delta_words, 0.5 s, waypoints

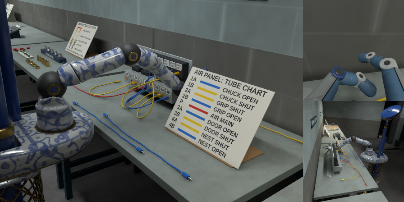R 375 491 1492, 92 10 39, 31 44 -84, 89, tips 0 28 99, 17 9 146, -96 55 129. Base. Camera 609, 1 36 93, 100 -2 0

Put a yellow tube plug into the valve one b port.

R left 36 down 6 near 31 tipnear 9 cw 4 tipleft 6 open 1t500500501i500500500m498502498 B500500500
